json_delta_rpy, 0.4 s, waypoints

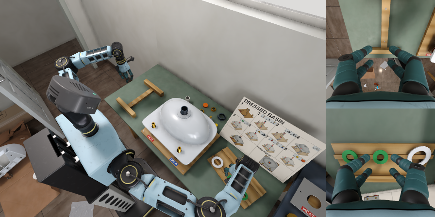R 458 -495 66, -1 0 -100, 21 98 0, 43, tips 19 -30 132, 19 29 131, -19 29 132, -19 -29 132. L 414 370 249, 0 0 -100, 2 -100 0, 35, tips 19 25 131, 19 -25 131, -19 -25 131, -19 25 131. Base. Camera 91 -445 1013, 35 47 -81, 74 -67 -7

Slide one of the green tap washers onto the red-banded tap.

{"right": {"position": {"x": 0.9, "y": 0.6, "z": -39.1}, "rotation": {"roll": -0.2, "pitch": -0.2, "yaw": -0.8}, "thumb": {"thumb_x": 0.0, "thumb_y": -0.2, "thumb_z": 0.0}, "index": {"index_x": 0.0, "index_y": 0.2, "index_z": 0.0}, "middle": {"middle_x": 0.0, "middle_y": 0.2, "middle_z": 0.0}, "ring": {"ring_x": 0.0, "ring_y": -0.2, "ring_z": 0.0}}, "left": {"position": {"x": -0.4, "y": 0.0, "z": 0.2}, "rotation": {"roll": 0.1, "pitch": -0.1, "yaw": -0.1}, "ring": {"ring_x": 0.0, "ring_y": 0.4, "ring_z": 0.3}}}
